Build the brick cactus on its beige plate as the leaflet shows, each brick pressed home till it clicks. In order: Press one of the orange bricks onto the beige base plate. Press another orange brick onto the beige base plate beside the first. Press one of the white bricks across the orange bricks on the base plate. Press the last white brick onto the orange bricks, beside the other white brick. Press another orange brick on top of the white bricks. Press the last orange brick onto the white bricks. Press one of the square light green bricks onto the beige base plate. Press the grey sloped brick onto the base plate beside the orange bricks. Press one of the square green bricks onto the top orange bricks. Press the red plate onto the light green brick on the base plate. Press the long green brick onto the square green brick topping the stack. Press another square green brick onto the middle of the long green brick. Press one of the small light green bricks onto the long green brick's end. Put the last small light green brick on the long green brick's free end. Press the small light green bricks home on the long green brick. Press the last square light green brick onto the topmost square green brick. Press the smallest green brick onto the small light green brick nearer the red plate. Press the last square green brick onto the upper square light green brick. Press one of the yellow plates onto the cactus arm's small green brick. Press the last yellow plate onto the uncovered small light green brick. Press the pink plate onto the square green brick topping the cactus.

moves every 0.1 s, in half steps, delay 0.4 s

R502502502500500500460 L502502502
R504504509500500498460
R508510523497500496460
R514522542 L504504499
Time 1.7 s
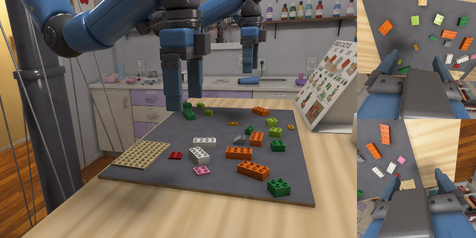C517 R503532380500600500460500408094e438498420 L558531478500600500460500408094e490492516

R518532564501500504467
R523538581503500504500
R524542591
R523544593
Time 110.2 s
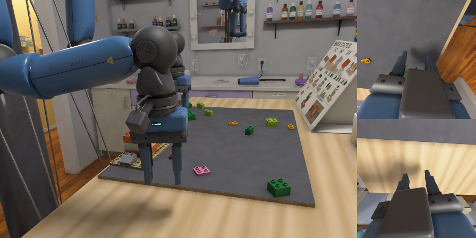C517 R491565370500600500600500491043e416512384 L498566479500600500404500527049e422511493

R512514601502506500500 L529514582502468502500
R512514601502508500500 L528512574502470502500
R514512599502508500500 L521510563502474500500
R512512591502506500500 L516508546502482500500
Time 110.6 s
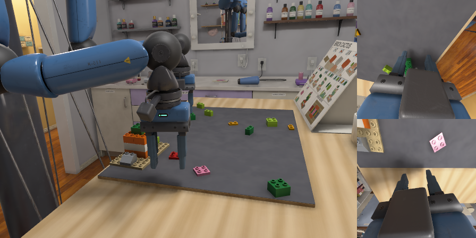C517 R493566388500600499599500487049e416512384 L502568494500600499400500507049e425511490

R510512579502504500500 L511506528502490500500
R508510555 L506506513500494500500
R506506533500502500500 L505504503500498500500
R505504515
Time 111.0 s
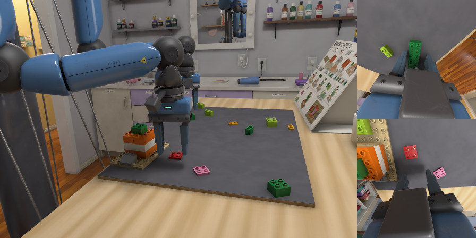C517 R495569412500600499598500481049e422512385 L507570510500600500401500485049e434512489

hold
R502504502502500502500
hold
R504504499
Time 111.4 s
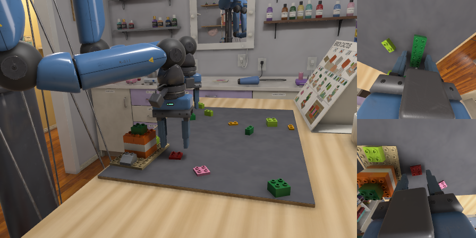C517 R495570421500600499598499479049e426512387 L508570512500600500402500482049e435512489

hold
hold
hold
hold
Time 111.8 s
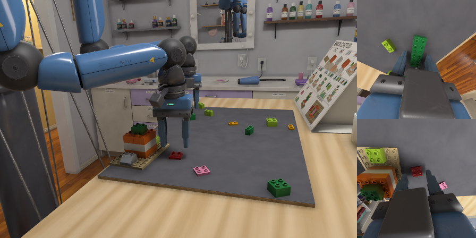C517 R495570421500600500598500479049e426512387 L508570512500600500402500482049e435512489

L502502502
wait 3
R502510500
R502518498
R502530498
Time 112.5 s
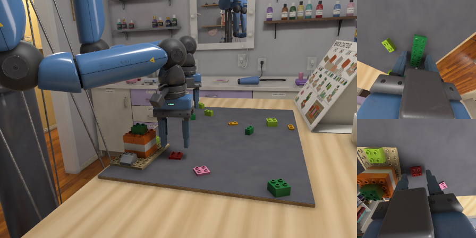C517 R496570421500600500598500479049e426512387 L508570512500600500402500482049e435512489

R502536500
R502530502
R502520502
R504512499
R504508499
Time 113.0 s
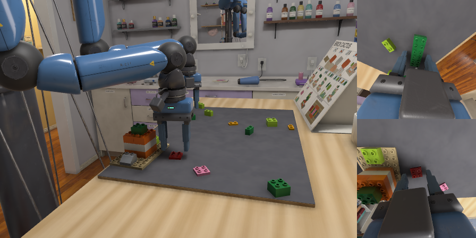C517 R495574421500600500598500479049e426512387 L508570512500600500402500482049e435512489

R502506500
hold
hold
hold
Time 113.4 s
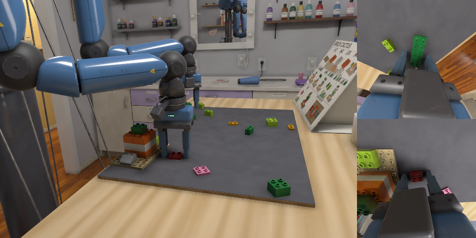C517 R495577421500600500598500479049e426512388 L508570512500600500402500482049e435512489

R504504499500498500460
R504504499500498500460
R502504500500500500460
hold
R502504500500500500463 L502504500
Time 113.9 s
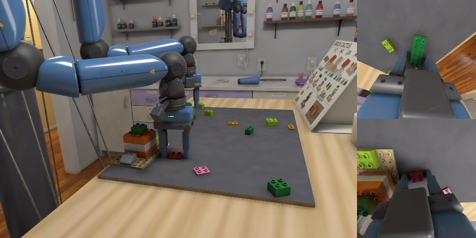C517 R495577421500600500598500479049e426512388 L508570512500600500402500482049e435512489

hold
R502496502
R501484504
R497466507500504500500
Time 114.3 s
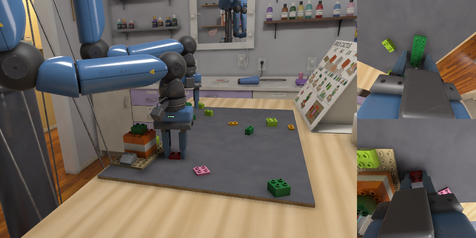C517 R495578421500600500598500480031e426512387 L508570512500600500402500482049e435512489

R492448514500508500500
R486436523500510500500
R477432532500512502500
R467438544500514502500
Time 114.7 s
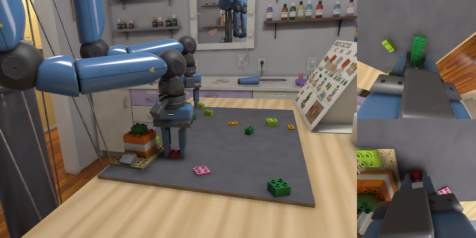C517 R495575421500600500598500480031e426512387 L508570512500600500402500482049e435512489

R461450554500514500500
R457468556500514502500
R459486556500512502500
R468500546500508502500
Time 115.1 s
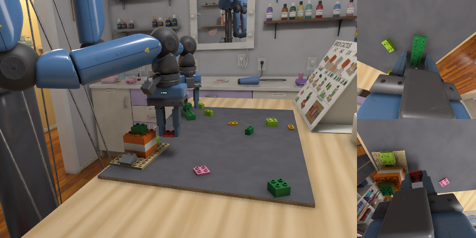C517 R491561426501600500596500473031e425512387 L508570512500600500402500482049e435512489

R479510530500506502500
R491512516
hold
hold
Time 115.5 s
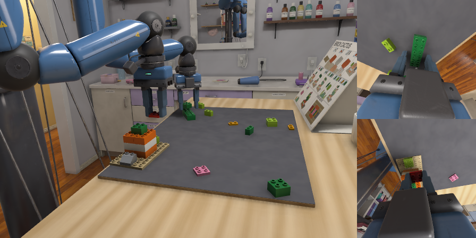C517 R482553438501600500593499463031e424512389 L508570512500600500402500482049e435512489

hold
hold
hold
hold
